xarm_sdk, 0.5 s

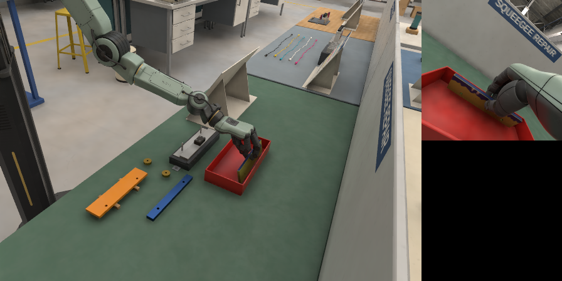R 655 -479 61, 29 -36 -88, 55 -69 47, 5, tips 20 45 149, 30 69 150, 8 69 150, -14 52 67. Base. Camera 118 -1179 712, 38 72 -57, 91 -41 10
arm.set_servo_cartesian([655.0, -479.3, 61.4, 152.1, -0.1, 38.8])
arm.set_gripper_position(38)
arm.move_thumb(20.1, 44.5, 148.5)
arm.move_index(30.2, 68.6, 149.9)
arm.move_middle(8.4, 68.9, 149.8)
arm.move_ring(-13.5, 52.2, 67.2)
base.move(0.0, 0.0, 0.0)

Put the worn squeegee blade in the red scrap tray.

arm.set_servo_cartesian([650.7, -475.7, 53.6, 151.0, 0.1, 38.9])
arm.set_gripper_position(0)
arm.move_thumb(21.0, 53.6, 145.5)
arm.move_index(29.1, 64.4, 148.4)
arm.move_middle(7.8, 66.8, 148.7)
arm.move_ring(-13.5, 52.3, 67.2)
base.move(0.1, 0.0, 0.0)
